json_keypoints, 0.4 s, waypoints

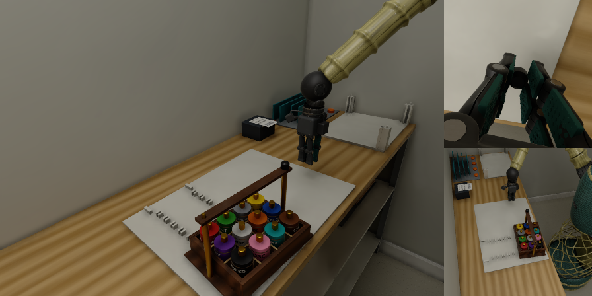R 629 -209 958, 1 1 -100, 4 -100 -1, 18. Base. Camera 187 482 1390, 71 -54 -44, -63 -78 -6
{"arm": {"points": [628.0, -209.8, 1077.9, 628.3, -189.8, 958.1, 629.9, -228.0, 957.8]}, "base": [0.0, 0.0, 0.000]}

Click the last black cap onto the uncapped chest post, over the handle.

{"arm": {"points": [626.3, -63.9, 1127.6, 626.6, -52.9, 1007.7, 627.5, -72.9, 1007.5]}}
